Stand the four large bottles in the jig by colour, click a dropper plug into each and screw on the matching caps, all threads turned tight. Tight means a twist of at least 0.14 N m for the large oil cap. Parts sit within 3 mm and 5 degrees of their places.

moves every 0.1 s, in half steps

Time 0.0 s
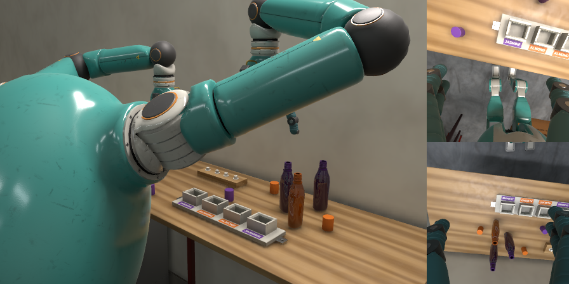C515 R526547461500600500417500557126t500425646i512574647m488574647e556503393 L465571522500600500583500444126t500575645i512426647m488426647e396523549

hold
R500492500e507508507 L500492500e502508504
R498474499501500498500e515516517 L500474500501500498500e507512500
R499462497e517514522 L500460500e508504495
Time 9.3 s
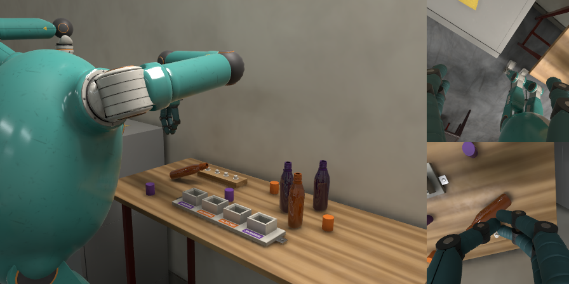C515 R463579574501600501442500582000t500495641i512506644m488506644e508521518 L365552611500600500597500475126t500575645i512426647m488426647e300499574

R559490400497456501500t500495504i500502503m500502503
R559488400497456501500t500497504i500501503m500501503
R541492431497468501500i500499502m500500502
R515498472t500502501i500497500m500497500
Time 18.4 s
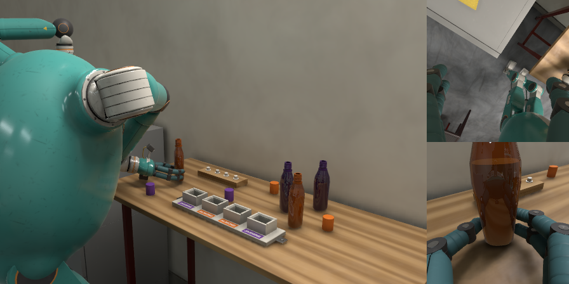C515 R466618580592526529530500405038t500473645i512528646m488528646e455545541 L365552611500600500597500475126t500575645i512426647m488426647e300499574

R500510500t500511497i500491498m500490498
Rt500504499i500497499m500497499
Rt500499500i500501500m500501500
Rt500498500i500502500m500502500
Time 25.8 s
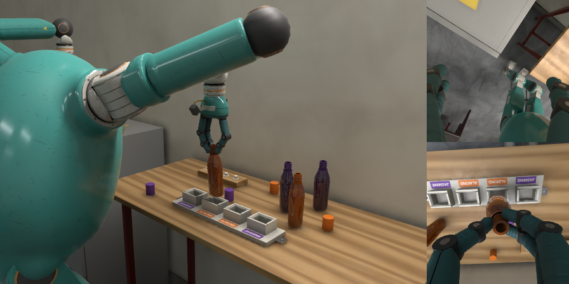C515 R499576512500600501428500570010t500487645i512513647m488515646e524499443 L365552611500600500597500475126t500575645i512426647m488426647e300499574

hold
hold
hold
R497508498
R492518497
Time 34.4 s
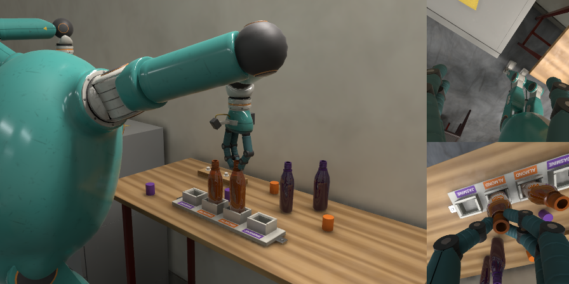C515 R515584497500600500447500585010t500488645i512515646m488514647e520506425 L365552611500600500597500475126t500575645i512426647m488426647e300499574

R503526495
R501518498
R501508498
hold
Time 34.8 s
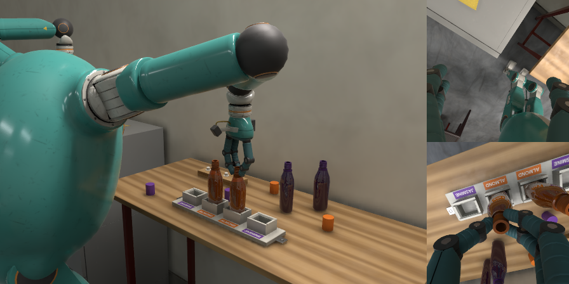C515 R516587497500600500447500585010t500488645i512515646m488514647e520507425 L365552611500600500597500475126t500575645i512426647m488426647e300499574

R500500500
hold
Rt500507497i500493498m500493497
Rt500502499i500498499m500498499
R500498500t500499500i500501500m500501500
Rt500498500i500502500m500502500
Rt500497500i500503500m500503500
Rt500496500i500504500m500504500
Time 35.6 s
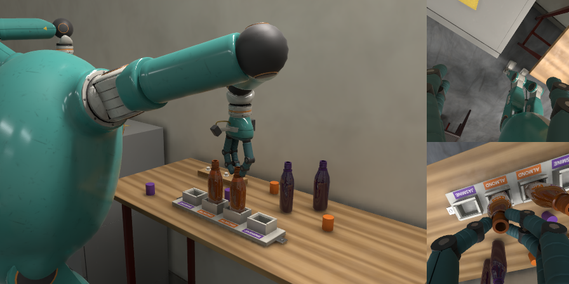C515 R516587497500600500447500585016t500484645i512518646m488517647e520507425 L365552611500600500597500475126t500575645i512426647m488426647e300499574

Ri500504500m500504500
Rm500502500
R500498500t500498500i500499500
R500488500t500498500i500499500
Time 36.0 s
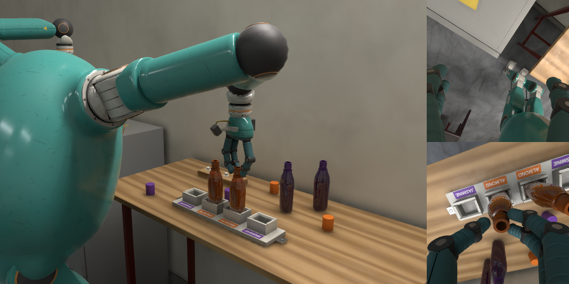C515 R516586497500600500447500585022t500481646i512520646m488520647e520507425 L365552611500600500597500475126t500575645i512426647m488426647e300499574

R503474502t500495500i500502500m500503500
R520462510t500493500i500505500m500506500
R542458524500502500500m500505500
R570470539
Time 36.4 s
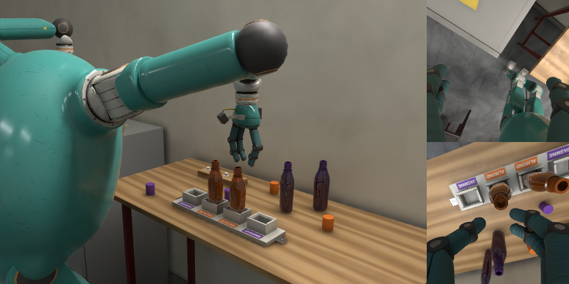C515 R522578500500600501447500585033t500475646i512524647m488524647e520506425 L365552611500600500597500475126t500575645i512426647m488426647e300499574

R591482550e520486555
R600492556500502500500i500501500e522488566
R600496556e520488569
R589502549e519498567
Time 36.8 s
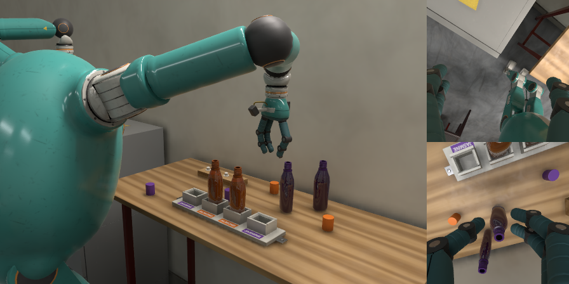C515 R543577512500600500448500586034t500474646i512525647m488525647e524503439 L365552611500600500597500475126t500575645i512426647m488426647e300499574

R578504542501502498500e516504560
R553512529
R528514515
R512508507
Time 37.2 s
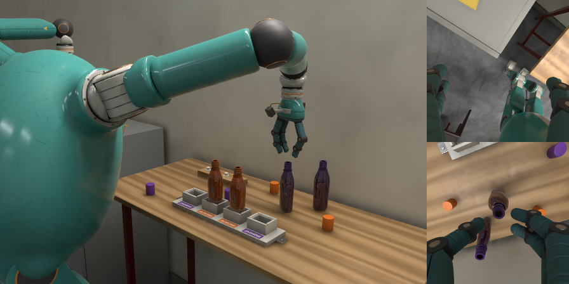C515 R553579517500600500449500586034t500474646i512525647m488525647e527504448 L365552611500600500597500475126t500575645i512426647m488426647e300499574

hold
hold
hold
R499510497
R499524497
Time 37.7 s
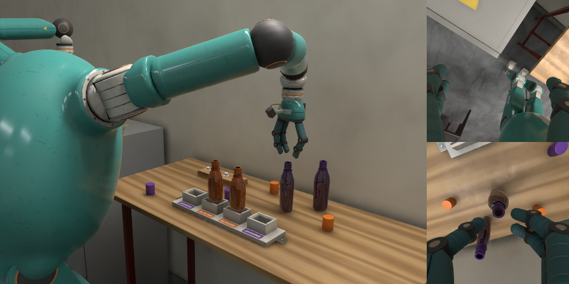C515 R553580517500600501449500586034t500474646i512525647m488525647e527505448 L365552611500600500597500475126t500575645i512426647m488426647e300499574

R499538497
R500544500t500505500i500496500m500496500
R500540500i500495500m500495500
R499526502t500505500i500495500m500495500
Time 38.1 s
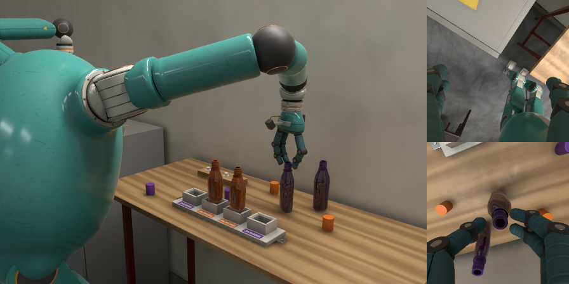C515 R553589517500600500449500586028t500477646i512522647m488522647e528507449 L365552611500600500597500475126t500575645i512426647m488426647e300499574

R499512502t500505500i500495500m500495500
R500504500t500505500i500495500m500495500
Rt500505500i500495500m500495500
Rt500505500i500495500m500495500
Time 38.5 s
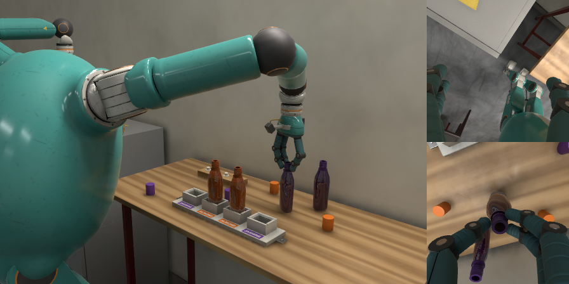C515 R553590517500600501449500586017t500483646i512517647m488517647e529508450 L365552611500600500597500475126t500575645i512426647m488426647e300499574

Rt500505500i500495500m500495500
Rt500503500i500495500m500495500
Rt500503499i500498499m500498499
Rt500507497i500495498m500495498
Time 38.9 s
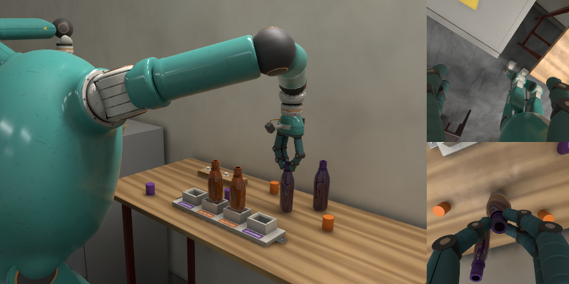C515 R553590517500600501449500586012t500485646i512514647m488514647e529508450 L365552611500600500597500475126t500575645i512426647m488426647e300499574

R500498500t500511495i500493497m500493497
R500488500t500511495i500492497m500492497
R498474496t500511495i500491496m500491496
R487460480500492500500
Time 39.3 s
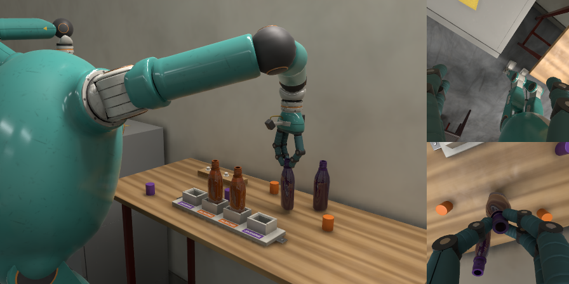C515 R552587516500600501448500586010t500487645i512514646m488513646e528507449 L365552611500600500597500475126t500575645i512426647m488426647e300499574

R472452459497484501500m500491497
R457454433500476500500i500491497
R446460416500470500500
R441466406500468500500
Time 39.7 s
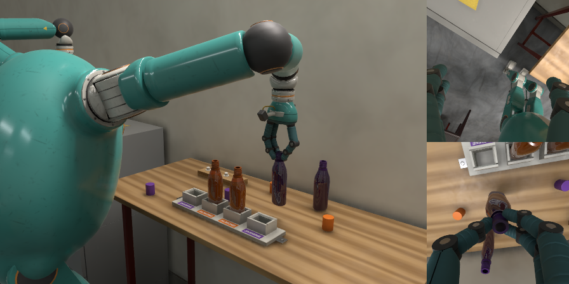C515 R543577501501600500433500574010t500487645i512514646m488513647e523506433 L365552611500600500597500475126t500575645i512426647m488426647e300499574

R442470409499468502500
R446482416499470502500
R453492428499474502500
R469504452499484502500
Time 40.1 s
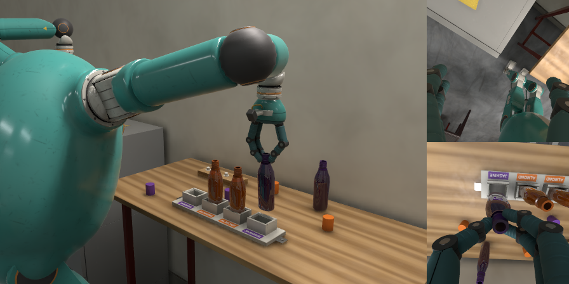C515 R532574484500600501420500559010t500487645i512514647m488513647e513509413 L365552611500600500597500475126t500575645i512426647m488426647e300499574

R486512477499492502500
R495512492
hold
hold
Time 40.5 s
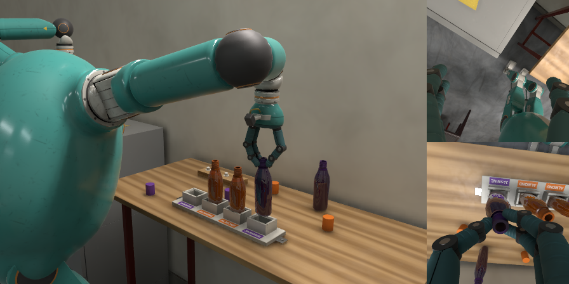C515 R531576483500600500418500558010t500487645i512514647m488513647e511509410 L365552611500600500597500475126t500575645i512426647m488426647e300499574

hold
R500508504
R499518509500498500500
R500524507
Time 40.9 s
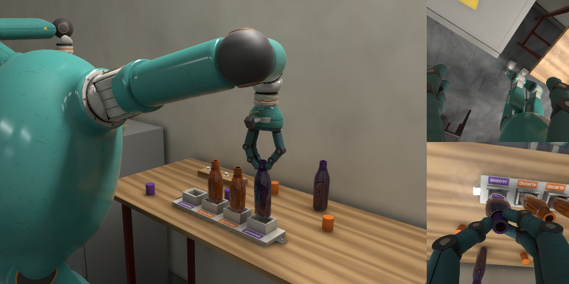C515 R530578484500600500418500557010t500487645i512514647m488513647e512509411 L365552611500600500597500475126t500575645i512426647m488426647e300499574

R501528503
R503532495
R504534493
R504528493
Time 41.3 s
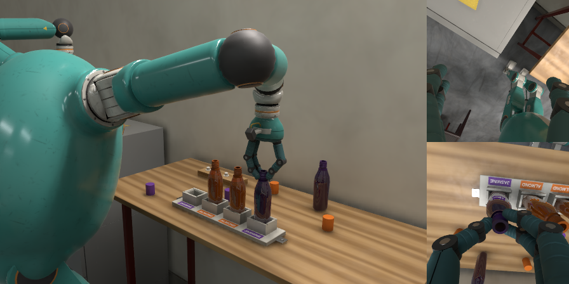C515 R531585483500600500418500557010t500487645i512514647m488513647e513509412 L365552611500600500597500475126t500575645i512426647m488426647e300499574

R503520495
hold
R500502500499500497500
hold
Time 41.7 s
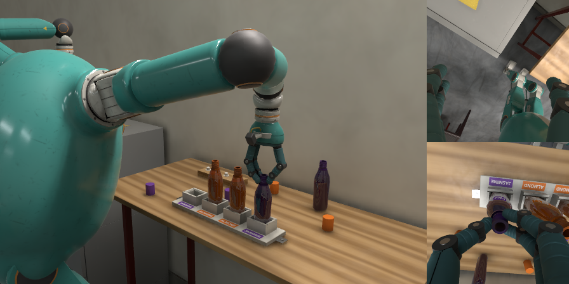C515 R531587483500600500418500557010t500486645i512514646m488513647e513510412 L365552611500600500597500475126t500575645i512426647m488426647e300499574

hold
Rt500508497i500493497m500494497
R501498498t500503499i500498499m500498499
Rt500499500i500501500m500501500
Rt500498500i500502500m500502500
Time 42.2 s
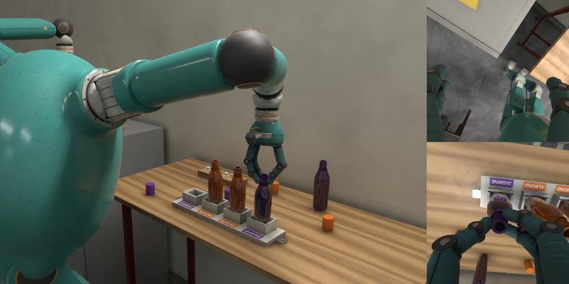C515 R531587482500600500418500557012t500485646i512515646m488514646e513510412 L365552611500600500597500475126t500575645i512426647m488426647e300499574

Rt500497499i500503500m500503500
Rt500496500i500504500m500504500
Rt500496500i500504500m500505500
Rm500503500
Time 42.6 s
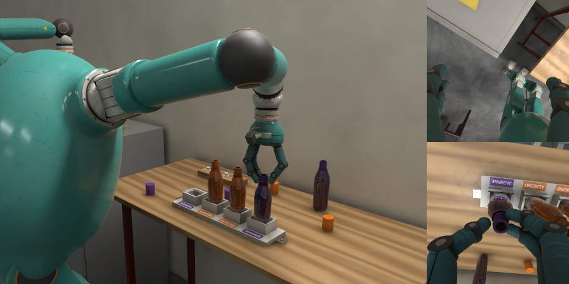C515 R531587482501600500418501557020t500481645i512518647m488518647e513510412 L365552611500600500597500475126t500575645i512426647m488426647e300499574

hold
R500496500
R500486500
R506474506500498500500t500494500i500505500m500506500
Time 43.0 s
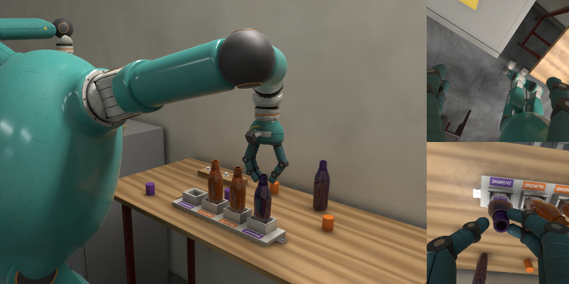C515 R531586482501600500418501557023t500480645i512520647m488519647e512510412 L365552611500600500597500475126t500575645i512426647m488426647e300499574

R518462516500494500500
R537462531499488502500
R563474549499480502500
R578486564500474500500
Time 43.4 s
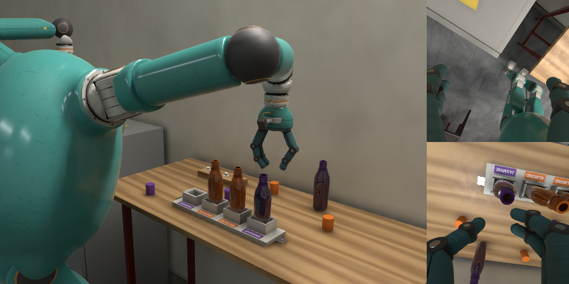C515 R539578489500600500413500549034t500474645i512524647m488525647e517508418 L365552611500600500597500475126t500575645i512426647m488426647e300499574

R585492568500474500500
R586494566501474498500
R583496567501472498500e533496590
R583498567501472498500e528498591
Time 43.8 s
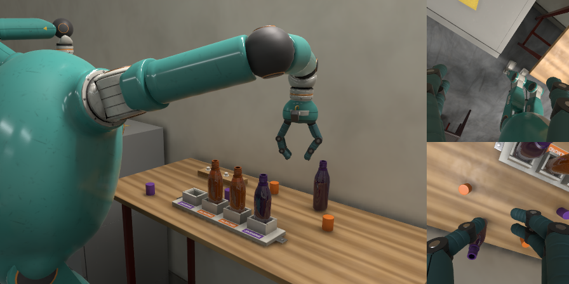C515 R557577503499600500405500531034t500474645i512525647m488525647e525507437 L365552611500600500597500475126t500575645i512426647m488426647e300499574

R585498568501474498500e526508597
R581502563501476498500e521516594
R572504555501478498500e513516588
R554510541501482498500
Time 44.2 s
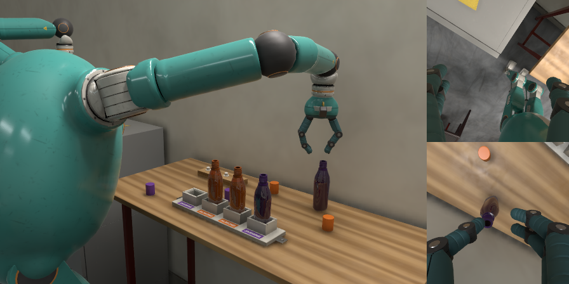C515 R574578517499600500401499513034t500474645i512525647m488525647e530510457 L365552611500600500597500475126t500575645i512426647m488426647e300499574

R533512523499490497500
R517510511501496498500
R508506503501498498500
hold
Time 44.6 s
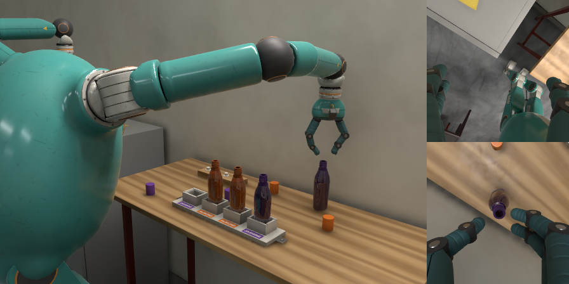C515 R579580520500600500400500508034t500474645i512525647m488525647e531513464 L365552611500600500597500475126t500575645i512426647m488426647e300499574

hold
R499510502
R499522502
R499538502
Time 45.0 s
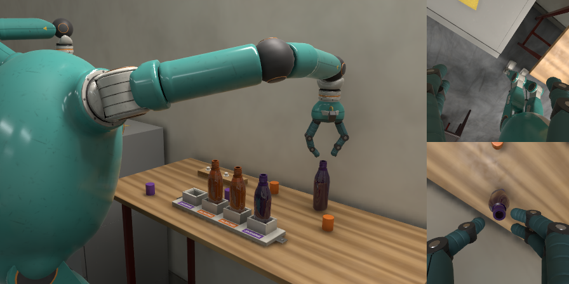C515 R579582520500600500400500507034t500474645i512525647m488525647e531514464 L365552611500600500597500475126t500575645i512426647m488426647e300499574

R499546502t500504500i500496500m500496500
R500540500t500505500i500495500m500495500
R500526500t500505500i500495500m500495500
R500512500t500505500i500495500m500495500
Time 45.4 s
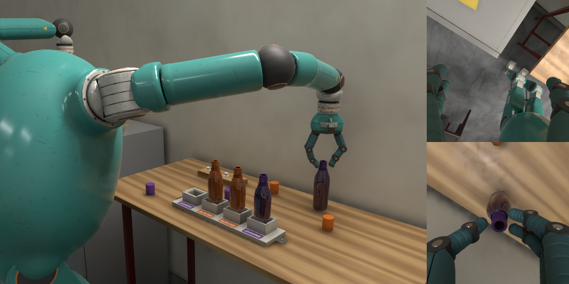C515 R579590520500600500400500507026t500478645i512521647m488521647e531517464 L365552611500600500597500475126t500575645i512426647m488426647e300499574

Rt500505500i500495500m500495500
Rt500505500i500495500m500495500
Rt500505500i500495500m500495500
Rt500505500i500495500m500495500
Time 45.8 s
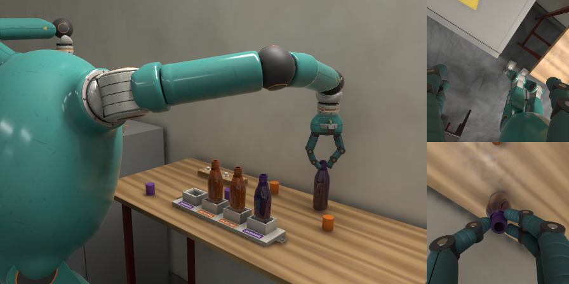C515 R579590521500600500400500507015t500484645i512515647m488516647e531517464 L365552611500600500597500475126t500575645i512426647m488426647e300499574

Rt500501500i500495500m500495500
Rt500499500i500500499m500495500
Rt500504499i500497499m500498499
R501498498t500510497i500495498m500496498
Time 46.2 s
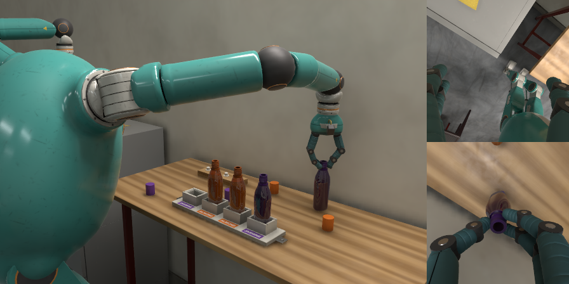C515 R579590520500600500400500507013t500483646i512514647m488512647e531517464 L365552611500600500597500475126t500575645i512426647m488426647e300499574

R501490498t500512495i500493497m500495497
R497478501t500509497i500494498m500495498
R479462508500506500500t500508497i500493498m500494498
R457454515500514500500
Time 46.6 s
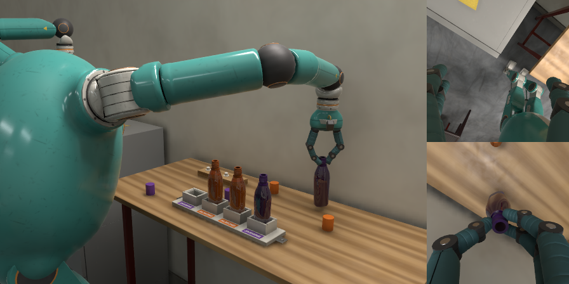C515 R577586521500600500400500509011t500486645i512514647m488513647e531515463 L365552611500600500597500475126t500575645i512426647m488426647e300499574

R430456524500524500500t500509496i500491497m500493497e494462484
R410464531500530500500t500510496m500492497e493462481
R399470533499532502500t500511495i500490496e490470489
R398474530499534502500m500492497e491472492
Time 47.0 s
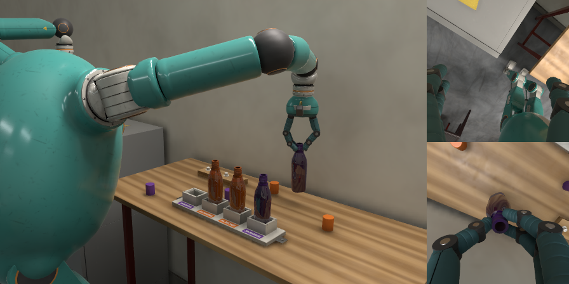C515 R560578527501600500404501529010t500486645i512514647m488513647e529508459 L365552611500600500597500475126t500575645i512426647m488426647e300499574

R396476526499534502500e492474495
R395478524502534501500e492476497
R394480518502536501500e492476502
R392484510499536502500
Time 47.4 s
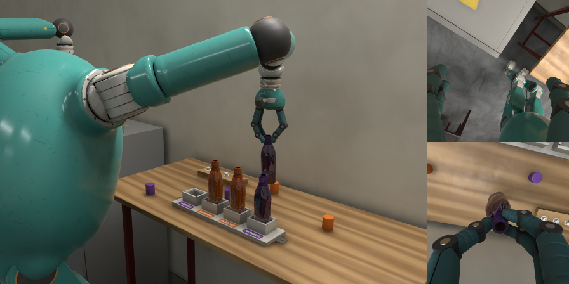C515 R537573532501600500415501552010t500487645i512514647m488513647e527502458 L365552611500600500597500475126t500575645i512426647m488426647e300499574

R392486503499536502500
R392490498499536502500
R391494493501534503500
R392496488501534503500e490476508
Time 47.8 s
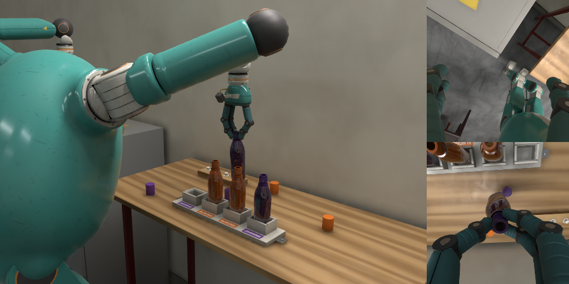C515 R514571532501600500431500572010t500487645i512514647m488513647e526498459 L365552611500600500597500475126t500575645i512426647m488426647e300499574

R392500484500534500500
R394504480500534500500
R407510482499530502500
R424516485499524502500
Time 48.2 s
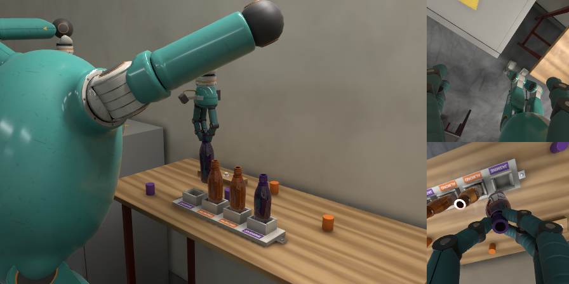C515 R491572528501600500449501586010t500487645i512514647m488513647e524494464 L365552611500600500597500475126t500575645i512426647m488426647e300499574

R453520492499516502500
R479520496501508503500
R494512498
R498504499
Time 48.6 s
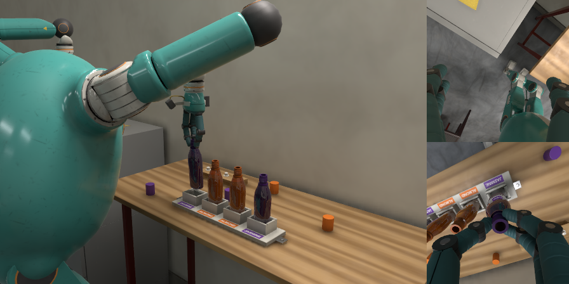C515 R485576527500600500456500590010t500487645i512514647m488513647e524494467 L365552611500600500597500475126t500575645i512426647m488426647e300499574

R500500500500500500500
hold
R500500500
R496508502
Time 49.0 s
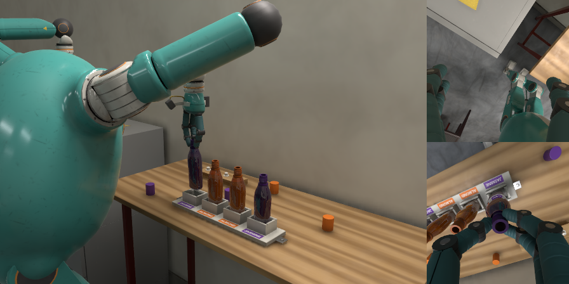C515 R485576527500600500456500590010t500487645i512514647m488513647e524494467 L365552611500600500597500475126t500575645i512426647m488426647e300499574

R492518505
R495526504e498502518
R499528502e501506513
R504530498e506514506
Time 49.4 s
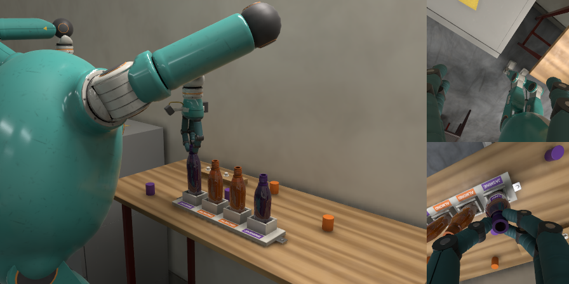C515 R484581528500600500456500590010t500487645i512514647m488513647e524495470 L365552611500600500597500475126t500575645i512426647m488426647e300499574

R506534494e507518504
R508528495e503510502
R505520496501502498500e504510500
Re502506501
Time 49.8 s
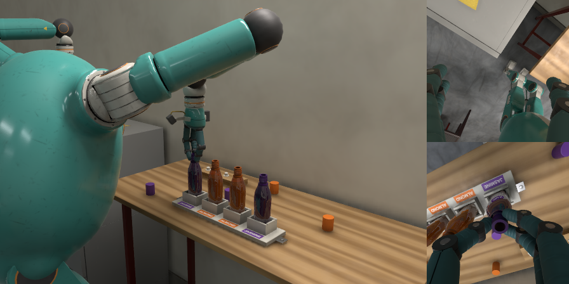C515 R485587527500600500457500590010t500486645i512514647m488513647e525498471 L365552611500600500597500475126t500575645i512426647m488426647e300499574

R500502500
hold
hold
Rt500508497i500493497m500493497
R500498500t500503499i500497499m500498499
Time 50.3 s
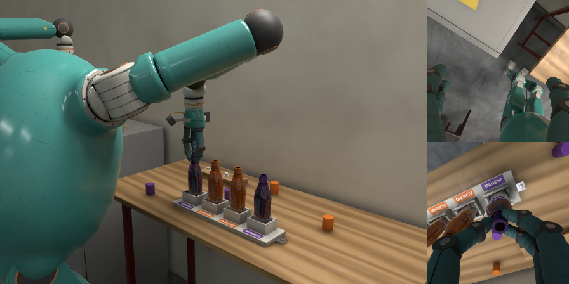C515 R485587527500600500457500590010t500486645i512514647m488513646e525498471 L365552611500600500597500475126t500575645i512426647m488426647e300499574

Rt500499500i500501500m500501500
Rt500498500i500502500m500502500
Rt500497500i500503500m500503500
Rt500496500i500504500m500504500
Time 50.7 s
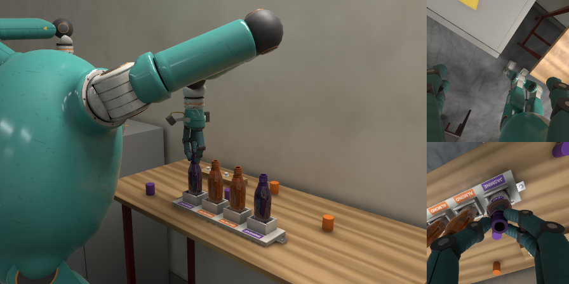C515 R485587527500600500457500590015t500484646i512516647m488515647e525498471 L365552611500600500597500475126t500575645i512426647m488426647e300499574

Rt500496500i500504500m500505500
hold
Rm500502500
R500496500
